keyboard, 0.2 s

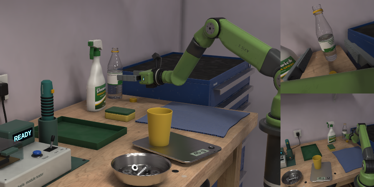R -43 374 1887, -83 9 56, 56 0 83, 104. Camera 1359, 0 23 97, 100 -2 0

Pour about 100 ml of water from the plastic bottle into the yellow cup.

-
